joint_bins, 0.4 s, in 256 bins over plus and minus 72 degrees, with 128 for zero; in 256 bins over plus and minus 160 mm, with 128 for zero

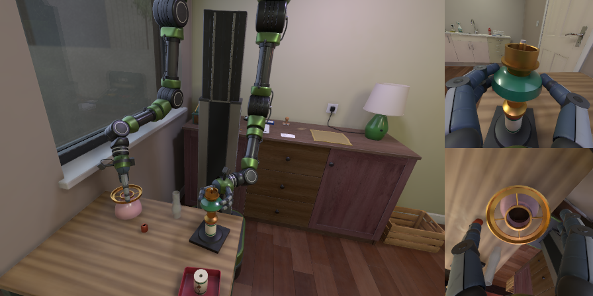R joints 18 -2 84 36 -61 115, 483 -292 880, 0 0 -100, -82 -57 0, 126, tips 0 -75 146, 12 74 147, -12 74 147. L joints -5 1 44 122 -61 -54, 546 78 923, 97 -22 1, -22 -97 -2, 67, tips 0 42 145, 12 -39 146, -12 -44 146. Torso joints 820. Base. Camera 1175 179 1420, -91 -11 -41, -14 99 6

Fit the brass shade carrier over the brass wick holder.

127 129 122 130 132 125 255 128 128 128 128 128 128 128 128 128 128 128 128 128 128 128 106 128 128 128 128 128 128 128 128 128 128 128 128 128
